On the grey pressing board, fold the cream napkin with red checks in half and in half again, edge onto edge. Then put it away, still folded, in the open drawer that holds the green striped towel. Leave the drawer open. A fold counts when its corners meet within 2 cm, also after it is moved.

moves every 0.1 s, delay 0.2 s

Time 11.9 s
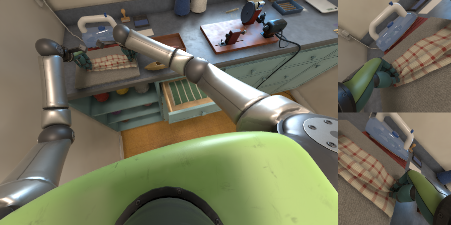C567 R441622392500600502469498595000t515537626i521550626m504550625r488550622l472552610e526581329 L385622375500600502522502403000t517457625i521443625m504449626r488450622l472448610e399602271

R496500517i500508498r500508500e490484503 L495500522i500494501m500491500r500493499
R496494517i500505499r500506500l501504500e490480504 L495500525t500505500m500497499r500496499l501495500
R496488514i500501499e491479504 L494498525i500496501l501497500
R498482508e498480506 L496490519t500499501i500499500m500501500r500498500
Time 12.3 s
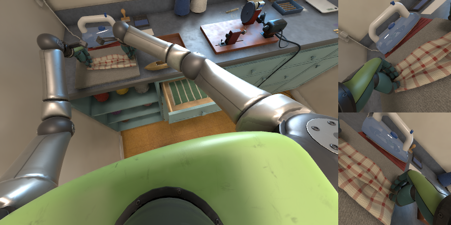C567 R439621398500600501469499595016t515531624i521562625m504562625r488560621l472562610e521575330 L383622384500600501522501403017t515469624i521437626m504437625r488439622l472437609e401595279

R501479500e506483508 L497481511t500499500i500501499r500499500
R503484490502500501500e517492509 L500478500501500501500
R504492482504500502500e524501508 L503481490502500501500i500501500
R504499477505500502500 L504490481504500501500
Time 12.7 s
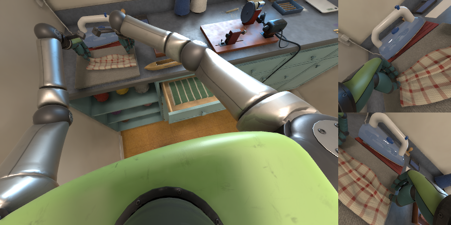C567 R439614398499600503469497595016t515531624i521562625m504562625r488563622l473564610e524568333 L382616389499600502522502403016t515469624i521437625m504438625r488437622l472435609e402589284

R504503477505500501500 L505498476505500501500
R503511483503500501500 L505507477505500501500
R502517491 L504513481504500500500
R501520496500500500500 L502519490
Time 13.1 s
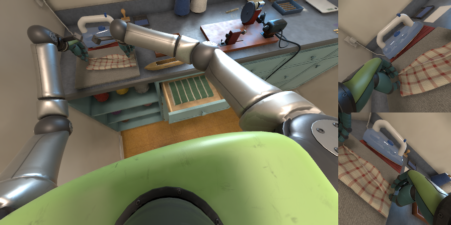C567 R440614390497599510469490594017t515531624i521562625m504562625r488563622l473564610e531571335 L384614382498600508522508403016t515469624i521437625m504438625r488437622l472435609e400596277

R500518499 L500521497500500500500
R500515501 L501519500
R500509500 L501513500
R500505499 L500506500
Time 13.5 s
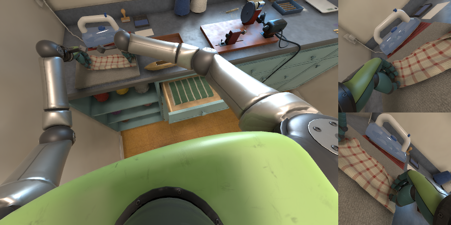C567 R441622389497599510469490595017t515531624i521562625m504562625r488563622l473564610e532576334 L384622378498599510522511403016t515469624i521437625m504438625r488437622l472435609e400603270

Rt501500500
Lt500501501
Rt502499500
R500504502t502496501i500503501m500503500r500503500l500504500 L499505501t501505501i500497500m500496500r500497500l500496500
R498504506498500499500t502489501i500509501m500509500r500509500l500508500 L498505506498500500500t501512501i500491500m500491500r500491500l500491500
R497503510496500499500t502481500i500514500m500514500r500513500l500514500 L497504511496500499500t501520500i500486500m500486500r500490500l500488500
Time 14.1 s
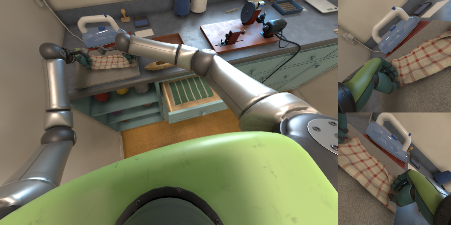C567 R441623389497599510469490594016t514532624i521562625m504562625r488563622l473565610e532577334 L384623378498599510522511403015t515468624i521437625m504438625r488437622l472435609e400604270

R496504512497500499500t503475499i500517500m500514500r500511500l501513500 L497505513496500499500t500526499i500483500m500485500r500485500l500486500
R496504512498500499500t503473498i500515500m500516500r500515500l500513500 L497505512497500499500t500527498i500485500m500485500r500487500l500485500
R497504510t503477498m500510500 L498505510498500500500t501523498i500491500r500488500
R497504508499500500500t502483498l500505500 L498504508t501517498
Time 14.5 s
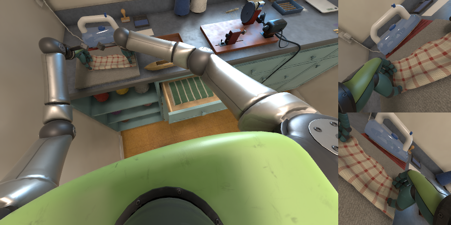C567 R439623393498600506469494595048t515515624i521578626m504577625r487576622l473579610e528575333 L383623382499600506522506403049t515486624i521421626m504422625r487423622l472421610e401600274

R498503504t502489499l500503499 L499504504
R499501501t500503502i500499500m500498500r500496500l500498499 L500502501500500500500t500497501i500502500m500502500r500504500l500504500
R500494500t499514502i500495499m500496499r500494500l500495499 L500495499t500486502i500505500m500504500r500506500l500506500
R500485499t498508502i500500499m500501500r500501500l500502500e502491504 L500486499t500479502i500508500m500505500
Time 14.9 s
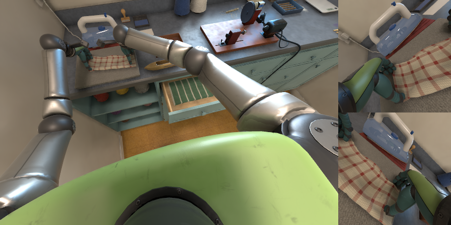C567 R439623396498600504469496595073t517497622i521585626m504585625r487585622l473586609e525574332 L383623385499600504522505403072t516502623i521415626m504415625r487414622l472412610e402597278

R502475497t499504500i500502500m500502500e507487506 L500476497r500503500
R505470492t499501500l500502500 L500471493t499501500i500495500m500497500r500495500l500495500
R508473487l500501500 L500472487r500494500l501496500
R510477482 L500476482m500496500
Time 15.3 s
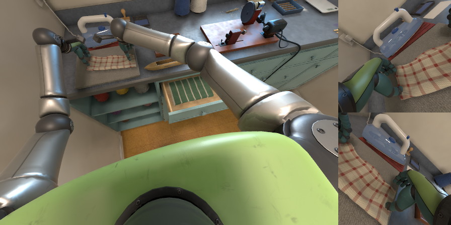C567 R439616395498600505469495595063t515506625i521585625m504585625r487585622l473588609e526570334 L383616384499600504522505403047t516483625i521422626m504419625r488420622l472418610e401595279

R509484483t500501500 L500484483l500498500
R507489489 L500489488
R504494494 L500494493
R501498498500500500500
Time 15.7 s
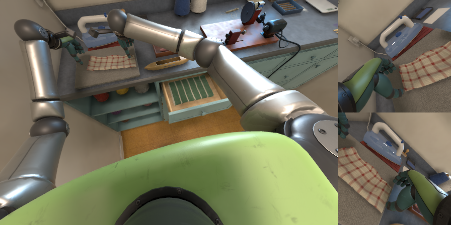C567 R443607388498600505469495595062t515508624i521585626m504585625r487586622l472588609e533569336 L383607377499600505522505403061t515491625i521415626m504415625r487414622l473413610e397596276

hold
hold
L499501503499500501500t500498500i500502500m500503500r500503500l500501500
L499502506498501502500t500492500i500508500m500508500r500508500l500507500
L499502508497501502500t500489500i500511500m500512500r500512500l500510500
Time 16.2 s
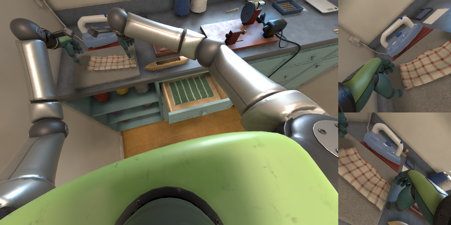C567 R444606387498600505469495595062t515508624i521585626m504585625r487586622l472588609e535569337 L383606376499600504522505403061t515491625i521415626m504415625r487414622l472412610e397596275

L499503509497501503500t500489500i500512500m500512500r500512500l500510499
L498504511496501503500t500490500i500512500m500512500r500512500l500509499
L498504513495502504500t500490500i500512500m500511500r500512500l500510500
L498505514494502505500t500490500i500506500m500505500r500505500
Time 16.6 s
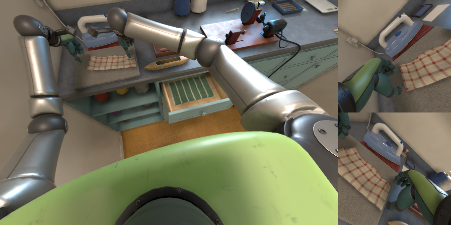C567 R444606387498600505469495595062t515508624i521585626m504585625r487586622l472588609e535569337 L382607379495600500521501402041t515482625i521425626m504426625r487426622l472422610e398593278

L498505515494502505500t500496500i500505500m500504500r500504500l500505500
L498505516494502505500t500498500i500502500m500501500l500504500
L498506517493502506500t501496498i500505499m500503499
L498506514494502505500t500498500i500501500m500501500
